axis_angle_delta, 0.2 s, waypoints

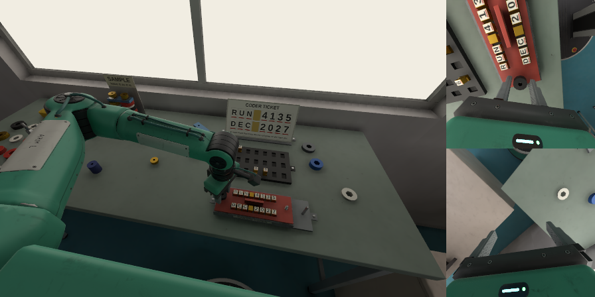R 429 -549 231, 0 0 -100, 58 81 -1, 110. L 419 63 54, 0 0 -100, -90 44 0, 38. Base. Camera 134 11 566, 69 12 -72, 17 -99 0

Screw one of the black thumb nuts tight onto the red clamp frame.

right position: 0.0 0.0 0.0
left position: 0.1 0.0 0.0; rotation: 0.02 -0.07 1.00 6.0
base: 0.0 0.0 0.0
